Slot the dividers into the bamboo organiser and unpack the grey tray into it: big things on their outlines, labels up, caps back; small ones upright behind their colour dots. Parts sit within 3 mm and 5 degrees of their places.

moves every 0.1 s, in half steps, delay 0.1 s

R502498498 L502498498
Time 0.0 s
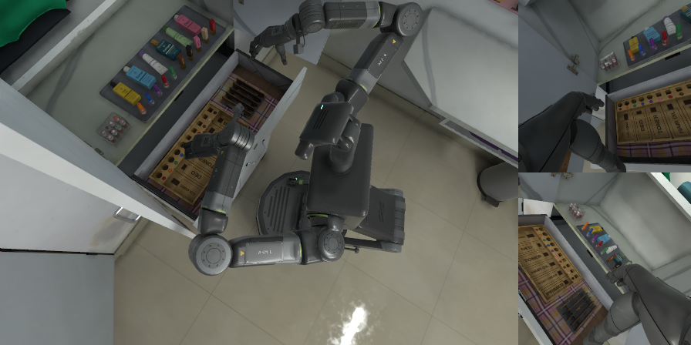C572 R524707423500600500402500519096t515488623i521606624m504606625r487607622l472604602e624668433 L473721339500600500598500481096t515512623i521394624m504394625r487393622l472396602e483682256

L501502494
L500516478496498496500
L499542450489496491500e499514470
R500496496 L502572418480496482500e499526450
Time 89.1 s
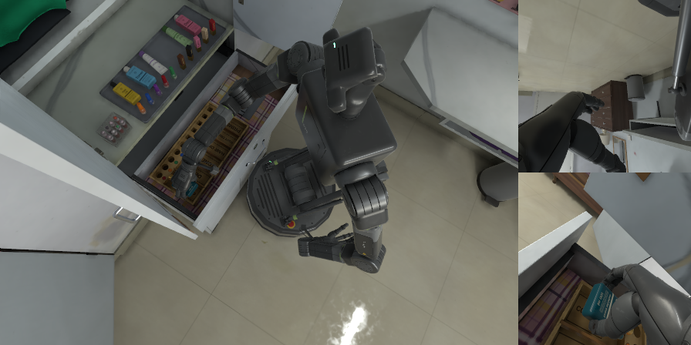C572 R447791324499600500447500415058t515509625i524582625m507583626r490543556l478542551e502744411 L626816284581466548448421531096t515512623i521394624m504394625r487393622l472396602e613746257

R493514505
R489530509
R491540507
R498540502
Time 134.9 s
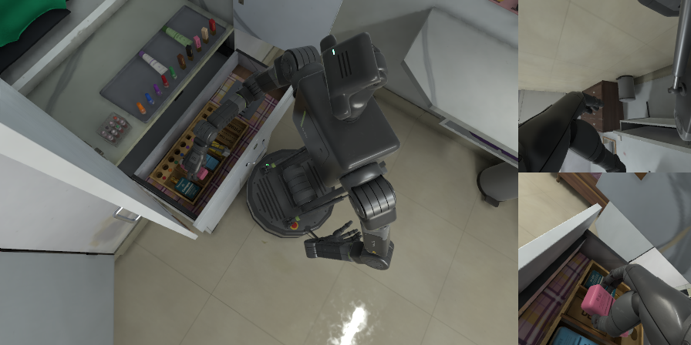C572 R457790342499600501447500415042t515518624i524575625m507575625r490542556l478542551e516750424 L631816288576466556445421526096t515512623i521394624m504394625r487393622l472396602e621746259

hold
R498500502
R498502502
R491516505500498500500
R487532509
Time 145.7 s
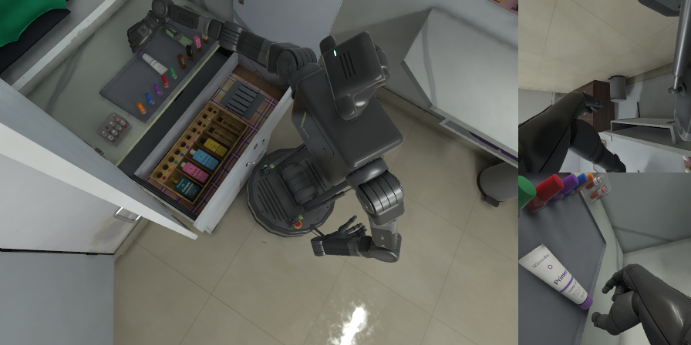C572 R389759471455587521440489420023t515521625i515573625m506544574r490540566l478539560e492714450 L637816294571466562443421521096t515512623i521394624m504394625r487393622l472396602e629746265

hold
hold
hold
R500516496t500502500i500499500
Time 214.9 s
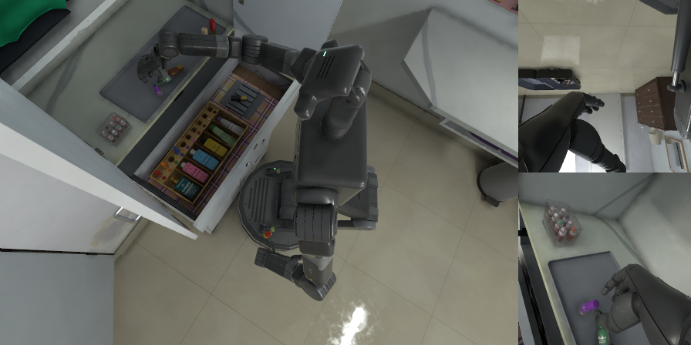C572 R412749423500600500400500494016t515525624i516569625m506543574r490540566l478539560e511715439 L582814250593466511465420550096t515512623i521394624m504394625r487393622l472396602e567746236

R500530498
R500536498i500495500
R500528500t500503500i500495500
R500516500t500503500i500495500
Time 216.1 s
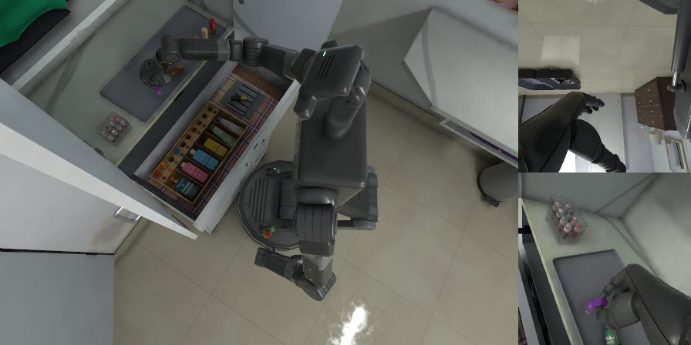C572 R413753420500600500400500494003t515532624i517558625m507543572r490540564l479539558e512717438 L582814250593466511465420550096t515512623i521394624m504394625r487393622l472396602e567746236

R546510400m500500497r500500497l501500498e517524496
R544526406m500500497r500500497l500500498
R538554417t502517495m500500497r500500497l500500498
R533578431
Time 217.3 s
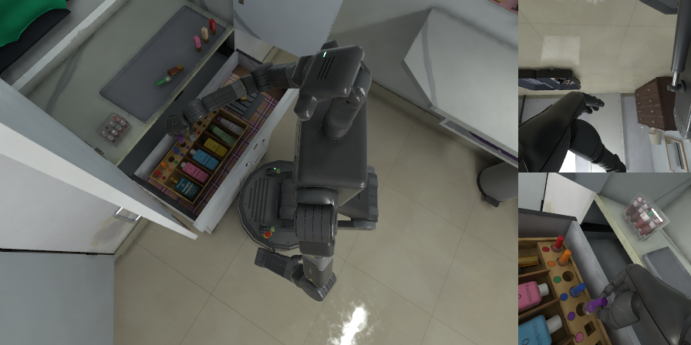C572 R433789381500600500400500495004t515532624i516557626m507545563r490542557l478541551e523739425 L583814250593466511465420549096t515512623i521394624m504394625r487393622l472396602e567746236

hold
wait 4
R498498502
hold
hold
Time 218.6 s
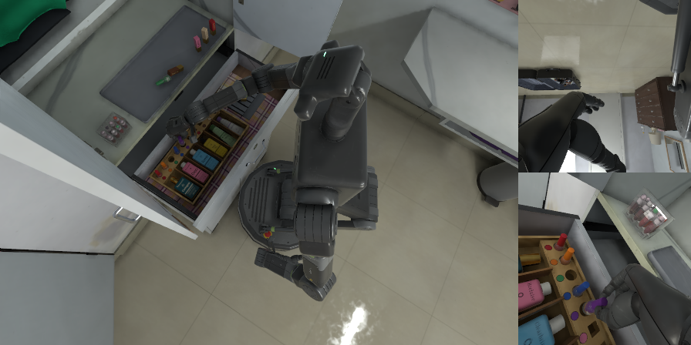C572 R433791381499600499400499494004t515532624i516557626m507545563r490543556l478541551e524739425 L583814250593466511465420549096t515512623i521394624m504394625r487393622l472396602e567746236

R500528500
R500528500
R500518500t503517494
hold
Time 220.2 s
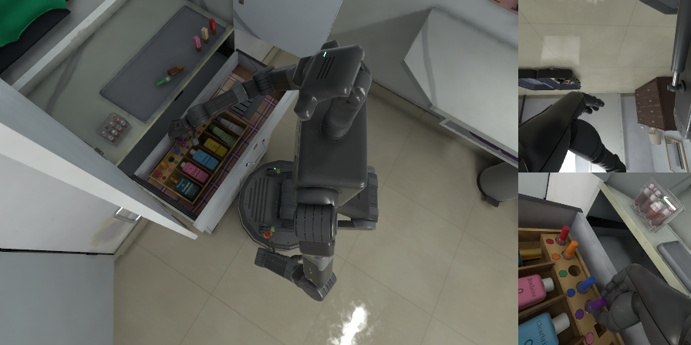C572 R433797381499600498400499494014t515526624i515566625m507544566r490541559l478541553e525740424 L583814250593466511465420549096t515512623i521394624m504394625r487393622l472396602e567746236

R498488500m499500503r500499503l500500503e495492508
R498468500m499500502r500500502l500500502
R501442512502504498500t500498500i500502500m500500502r500500502
R505426529504510496500m500500502r500500502
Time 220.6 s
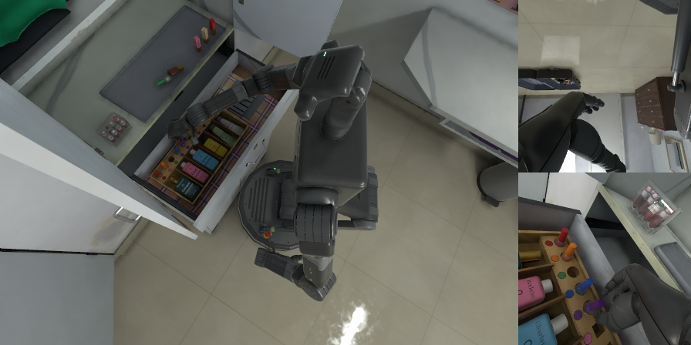C572 R433792381499600498400499494014t515527624i515568625m506543571r490540564l478539558e524738426 L583814250593466511465420550096t515512623i521394624m504394625r487393622l472396602e567746236

R508418543505516494500t500498500m500500502l501500501
R507414549507518495500m500500502r500500501
R507414551509518495500m500500502
R507416551507518495500l500500501
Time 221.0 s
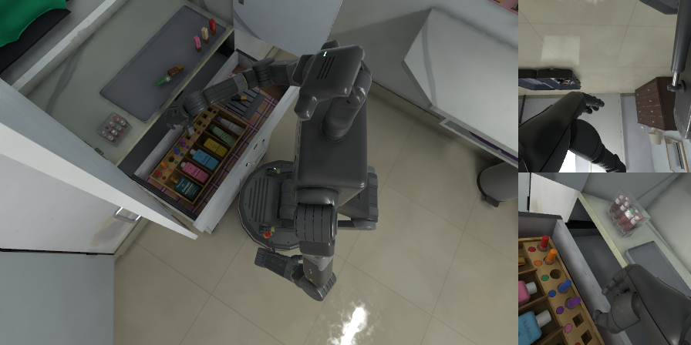C572 R434777389501600502400501504017t515525624i515570625m506543573r490540566l479539559e524735431 L583814250593466511465420550096t515512623i521394624m504394625r487393622l472396602e567746236

R507414553507520493500
R509414551507520493500e481462526
R509416549509518495500
R507420549509518495500
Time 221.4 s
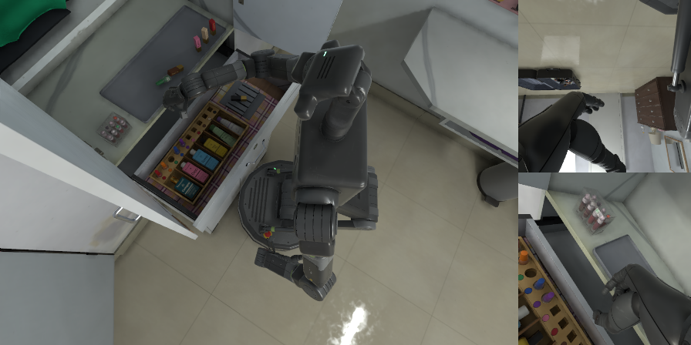C572 R436757401506600507402505520017t515525624i515570625m506543574r490540566l479539560e520726437 L583814250593466511465420550096t515512623i521394624m504394625r487393622l472396602e567746236

R506432541507514495500
R503448532504510496500
R502470518502506496500
R499486508
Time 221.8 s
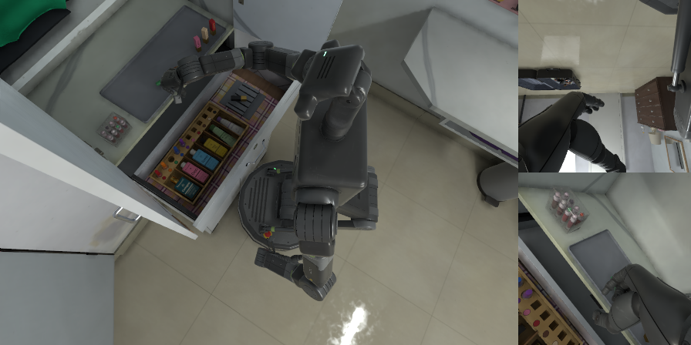C572 R438745409509599510404506529017t515525624i515570625m506543574r490540566l479539560e518722439 L583814250593466511465420550096t515512623i521394624m504394625r487393622l472396602e567746236

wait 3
R500500500
hold
hold
R500500500
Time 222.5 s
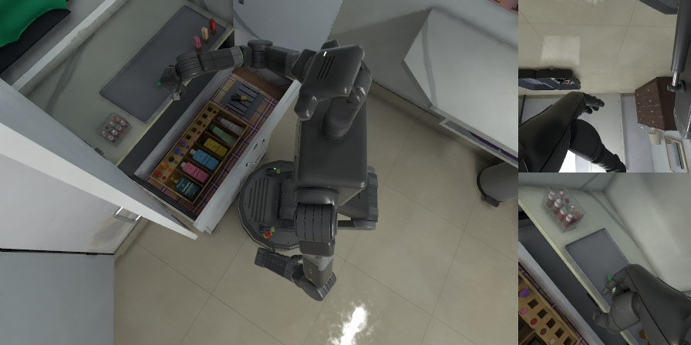C572 R438743410511599511405507530017t515525624i515570625m506543574r490540566l479539560e517721439 L583814250593466511465420550096t515512623i521394624m504394625r487393622l472396602e567746236

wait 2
R500500500
R500502500 L498494500
Re506490499 L498486500e498486498
R498502500e510480497 L498476500e498476500
Re515474493 L500470500e498470502
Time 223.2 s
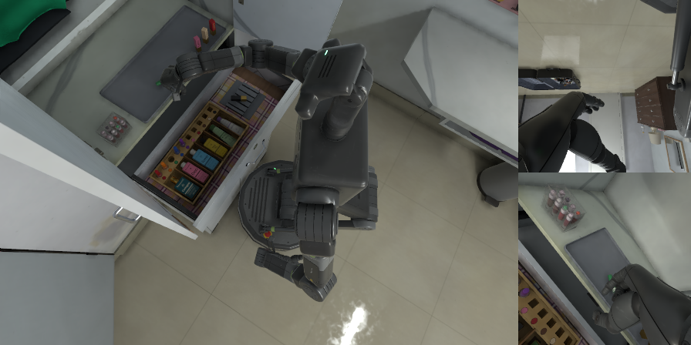C572 R438743410511599511405507530017t515525624i515570625m506543574r490540566l479539560e518719439 L582811250593466511465420550096t515512623i521394624m504394625r487393622l472396602e567743235

Re517474494 L500466500e500466502
Re517472494 L500464500e500462500
R500500500e515472493 L500464500e500464500
Re513474493 L500464500e500464498
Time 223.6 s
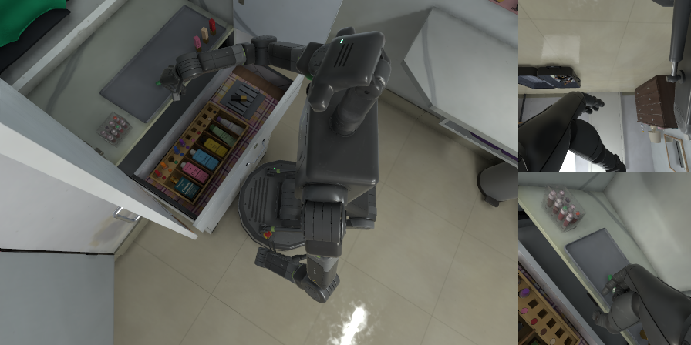C572 R438743410511599511405507530017t515525624i515570625m506543574r490540566l479539560e520715438 L582805250593466511465420549096t515512623i521394624m504394625r487393622l472396602e567738235

R500498500e511476495 L500468500e500470498
Re508482497 L500476500e500478500
L500486500e500486500
hold
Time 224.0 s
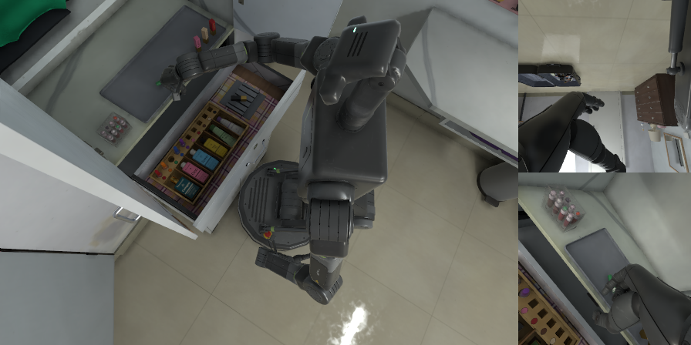C572 R438743410511599511405507530017t515525624i515570625m506543574r490540566l479539560e523709437 L583799250593466511465420550096t515512623i521394624m504394625r487393622l472396602e567731235

hold
hold
hold
hold
B501502508
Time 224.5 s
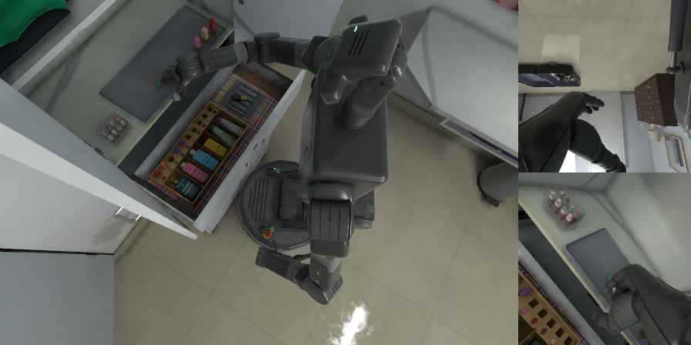C572 R438743410511599511405507530017t515525624i515570625m506543574r490540566l479539560e523709437 L583799250593466511465420549096t515512623i521394624m504394625r487393622l472396602e567731235

B504506524
B508511542
B510514554
B510516558
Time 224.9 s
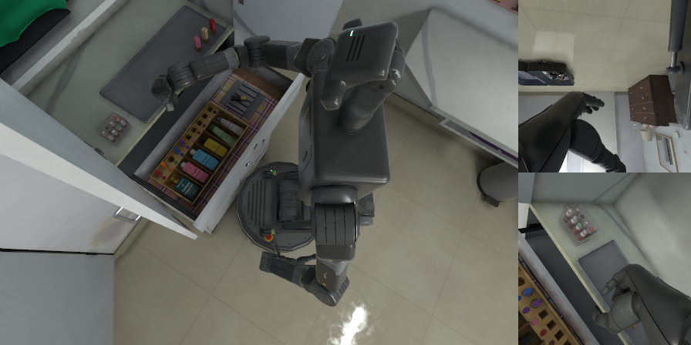C572 R427743391509599511402507519017t515525624i515570625m506543574r490540566l479539560e508709428 L588799249592466522460420545096t515512623i521394624m504394625r487393622l472396602e574731232

B510515556
B508512546
B505508530
hold
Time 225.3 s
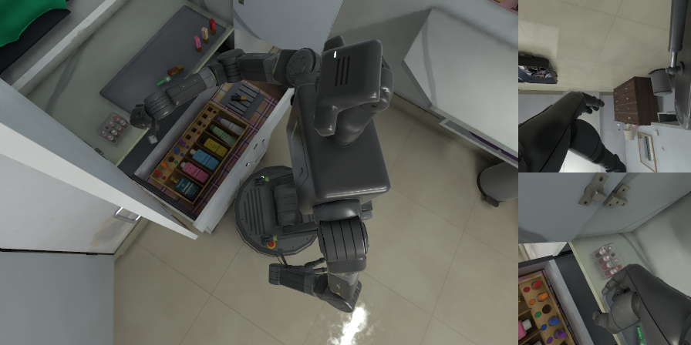C572 R416743367508599513400507506017t515525624i515570625m506543574r490540566l479539560e493709416 L595799248588466534454420539096t515512623i521394624m504394625r487393622l472396602e583731230

hold
hold
hold
hold
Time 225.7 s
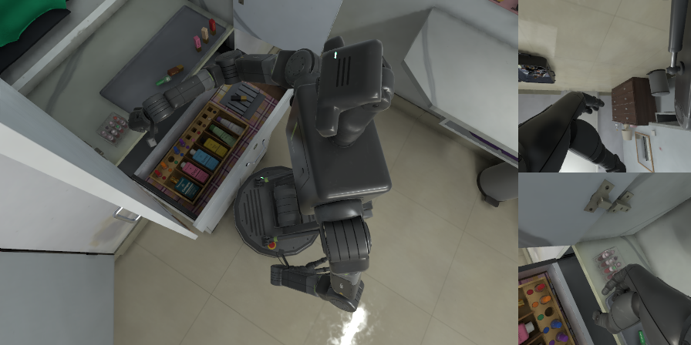C572 R415743366508599513400507505017t515525624i515570625m506543574r490540566l479539560e491709413 L596799248588466535454420539096t515512623i521394624m504394625r487393622l472396602e584731229

R498500502
R498504520504508498500
R496510544508516497500
R493516568510524497500
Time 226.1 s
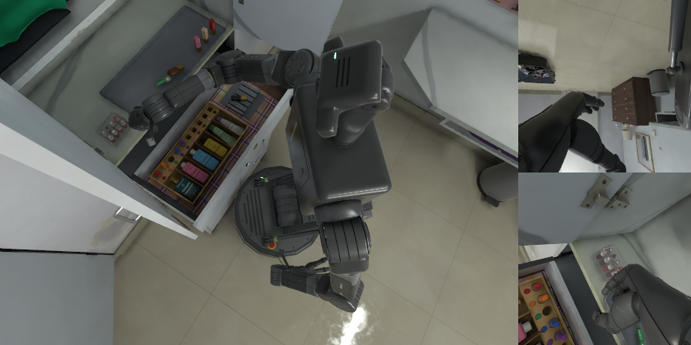C572 R415744369509599515401508509017t515525624i515570625m506543574r490540566l479539560e491709414 L595799248588466534454420539096t515512623i521394624m504394625r487393622l472396602e584731229

R492518584513530495500
R491522592515534493500
R491522592517534496500
R491520592517534496500
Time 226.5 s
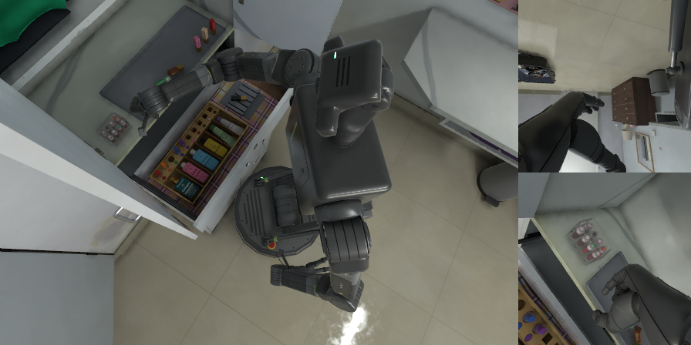C572 R413749389517596522407509535017t515525624i515570625m506543574r490540566l479539560e492708416 L595799248588466534454420539096t515512623i521394624m504394625r487393622l472396602e584731229

R491520594517534496500
R491520592515532495500
R491522594515532493500e486486499
R491520594517534496500e481484494
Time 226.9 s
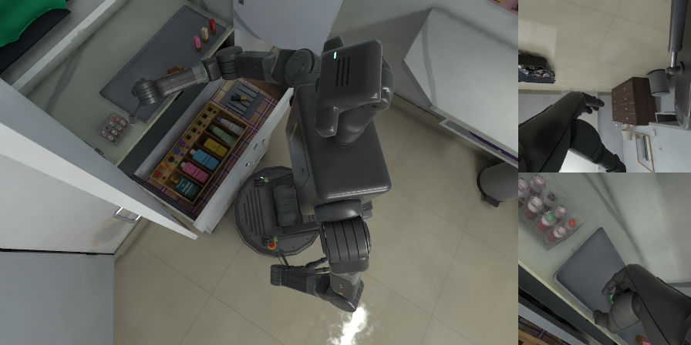C572 R412753406526593526416508554017t515525624i515570625m506543574r490540566l479539560e491707416 L595799248588466534454420539096t515512623i521394624m504394625r487393622l472396602e584731229

R491520594517534496500
R491520588515532495500
R492518584515530495500
R493514566512524497500
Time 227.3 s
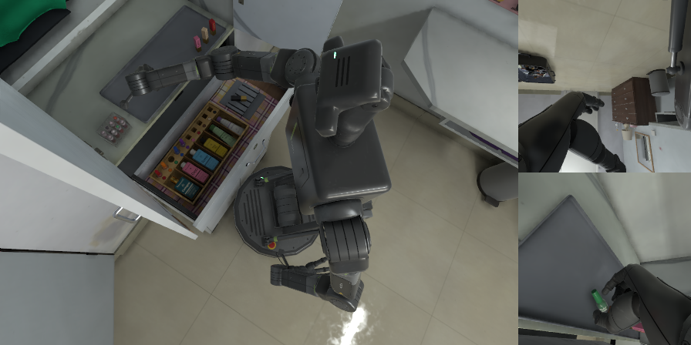C572 R410757426536589528433504574017t515525624i515570625m506543574r490540566l479539560e487704414 L595799248588466534454420539096t515512623i521394624m504394625r487393622l472396602e584731229

R494510544508516499500
R496504524506508499500
hold
hold
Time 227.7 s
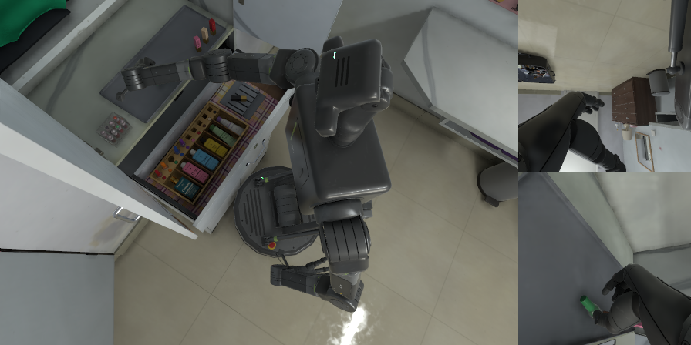C572 R409759435541586529441500581017t515525624i515570625m506543574r490540566l479539560e482701408 L595799248588466534454420539096t515512623i521394624m504394625r487393622l472396602e584731229

hold
R500512498
R500524496500500502500
R500528496
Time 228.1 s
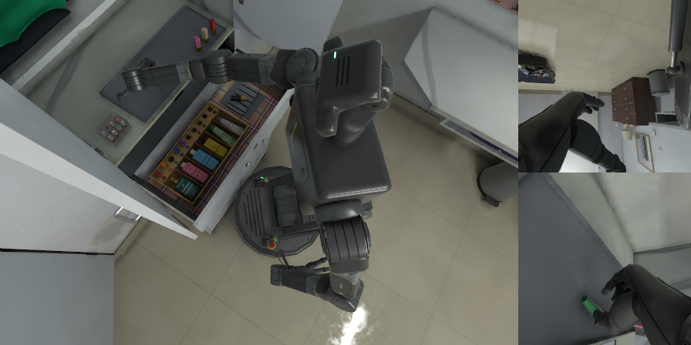C572 R409762435540587529441500581017t515525624i515570625m506543574r490540566l479539560e482702407 L595799248588466534454420539096t515512623i521394624m504394625r487393622l472396602e584731229

R500526498
R500524498
R500522500
R500514500
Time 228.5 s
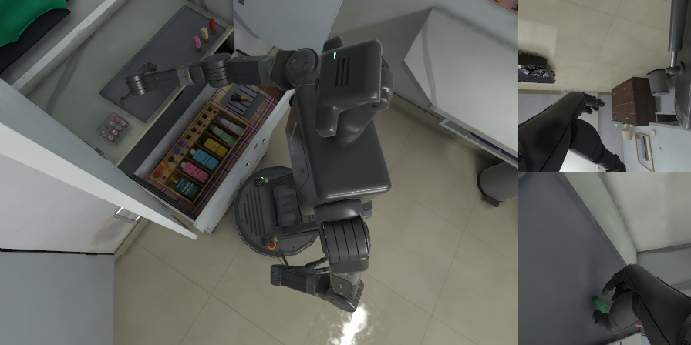C572 R410767434540587529441500581017t515525624i515570625m506543574r490540566l479539560e481703405 L595799248588466534454420539096t515512623i521394624m504394625r487393622l472396602e584731229

R498502498500498500500
hold
Rt500502500i500498500
Rt500505500i500496500
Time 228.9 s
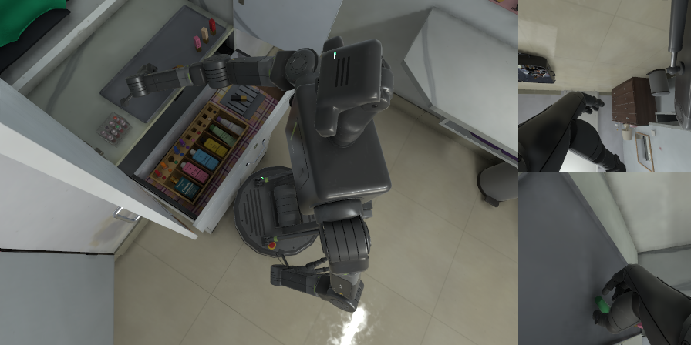C572 R409768434540587530440500580016t515525624i515569625m506543574r490540566l479539560e481703405 L595799248588466534454420539096t515512623i521394624m504394625r487393622l472396602e584731229

R500500500i500496500
Rt500504500i500495500
Rt500504500i500495500
Ri501495500
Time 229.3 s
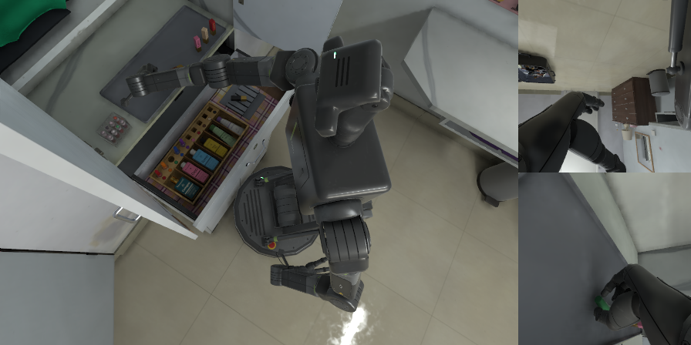C572 R410768434540587530440500580008t515531624i515564625m506543574r490540566l479539560e481703405 L595799248588466534454420539096t515512623i521394624m504394625r487393622l472396602e584731229

Rt500503500i501495500
Rt500504500i501495500
Rt499500500i500499500
Rt500506498i500494498m500500499r500500499l500500499
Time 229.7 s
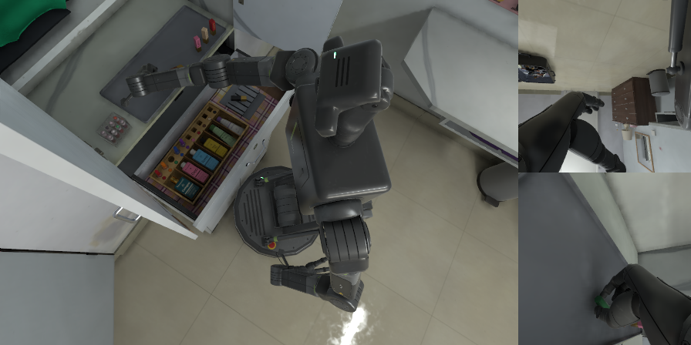C572 R409768434540587530440500580005t515532625i516561626m506543574r490540566l479539560e481703404 L595799248588466534454420539096t515512623i521394624m504394625r487393622l472396602e584731229

Rt501513495i502488495m500500497r500500497l500500497
Rt502517494i503484494l501500497
Rm500500497r500500497
Rm500500497r500500497l501501498
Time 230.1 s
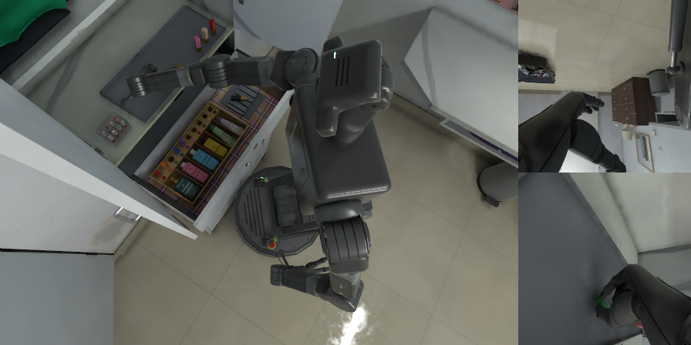C572 R410768434540587530440500580002t515534624i517559625m506544571r490540563l479539557e481703404 L595799248588466534454420539096t515512623i521394624m504394625r487393622l472396602e584731229

Rm500500497l500500498
R500498500m500500497r500500497l500500498
Rm500500497r500500497l500500498
R498498498
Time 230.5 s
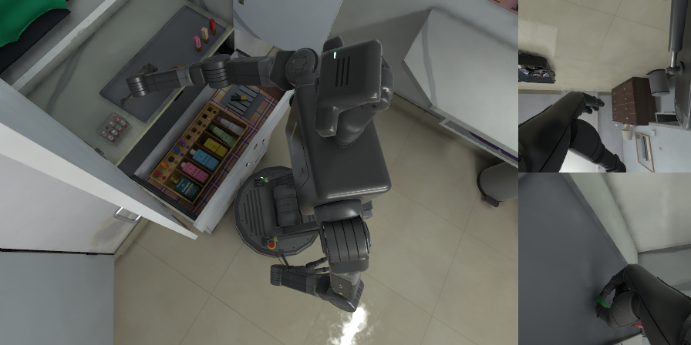C572 R410768434540587530440500580002t515534624i517559625m506544567r490540560l479540554e481703405 L595799248588466534454420539096t515512623i521394624m504394625r487393622l472396602e584731229

R491494493m500500497r500501498l500501498
R483486488
R485470490498500504500
R494458497493500507500t503515495m500501498r500501498l500501499
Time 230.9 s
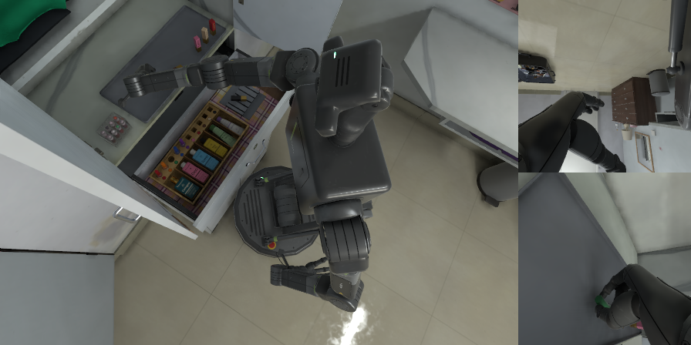C572 R407766433540587529440500580002t515534624i517559625m507544564r490541558l478541552e480702403 L595799248588466534454420539096t515512623i521394624m504394625r487393622l472396602e584731229

R500460502489498513500
R504474504482498518500
R504480504480498522500r499502499l500500499
R502480504480496522500
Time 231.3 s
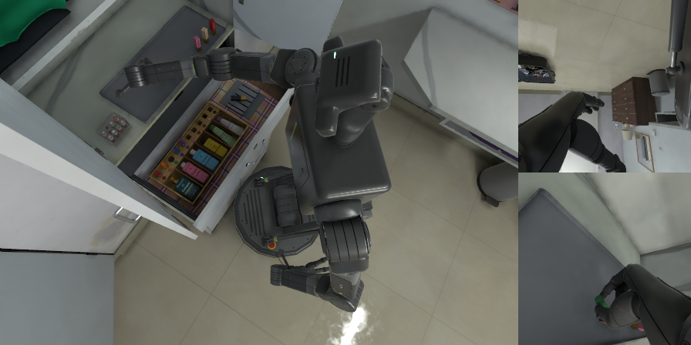C572 R407759433527594519439502579003t516534624i517559625m507545563r490542556l478542551e487703415 L595799248588466535454420539096t515512623i521394624m504394625r487393622l472396602e584731229

R502480504479496524500e541500552
R502480504480498522500
R502480504480498522500
R500482502479496524500
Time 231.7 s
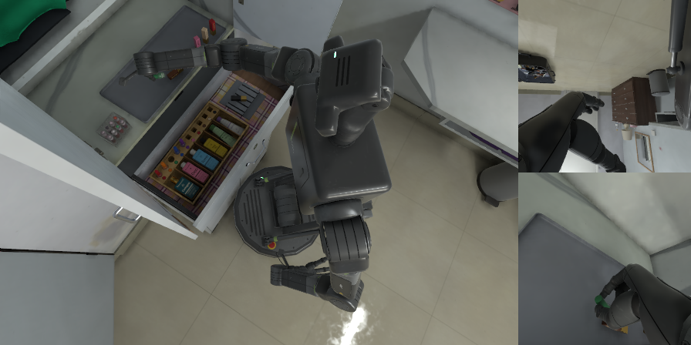C572 R407756433513599507437503578003t516534624i517559625m507545563r490543556l478541551e494703423 L595799248588466535454420539096t515512623i521394624m504394625r487393622l472396602e584731229

R502486504479496524500
R502490504480498522500
R502494504480498522500
R500498502480496522500
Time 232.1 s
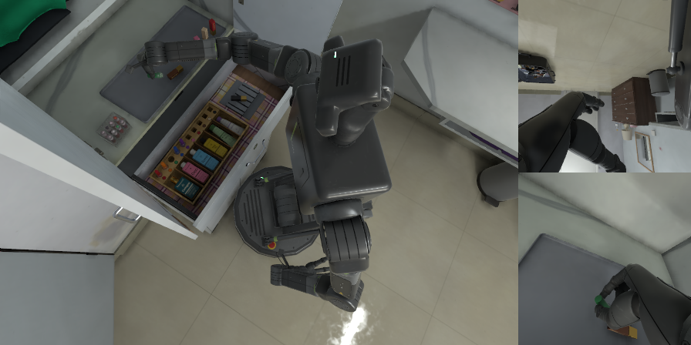C572 R406753434496600491435504576003t516534624i517559625m507545563r490543556l478541551e502704430 L595799248588466535454420539096t515512623i521394624m504394625r487393622l472396602e584731229

R500500504480496522500
R500500504480498522500
R502500502480498522500
R502500502480496522500
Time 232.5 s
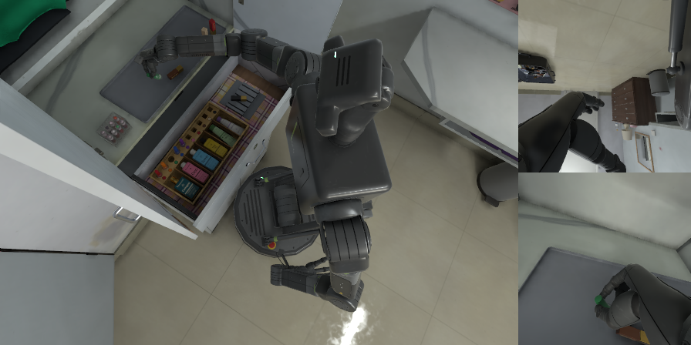C572 R406753434480595476433504574003t516534624i517559625m507545563r490543556l478541551e510705435 L595799248588466535454420539096t515512623i521394624m504394625r487393622l472396602e584731229

R500500504481496524500
R500500504481498524500
R500502502480498522500
R500502502480496522500
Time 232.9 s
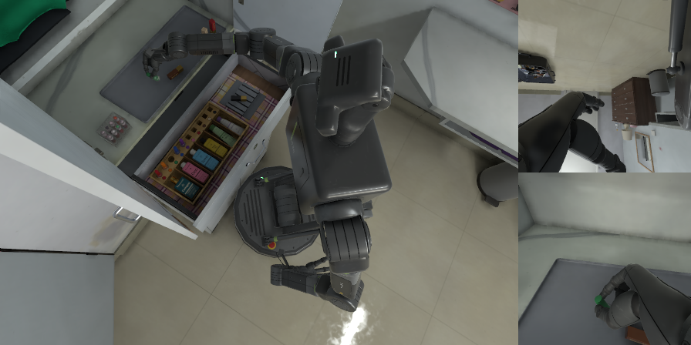C572 R406753435465586462430503572003t516534624i517559625m507545563r490543556l478541551e518706438 L596799248588466535454420539096t515512623i521394624m504394625r487393622l472396602e584731229

R500504502480496522500e525500509
R500502502480496522500
R500502502479496524500
R500502502479498524500
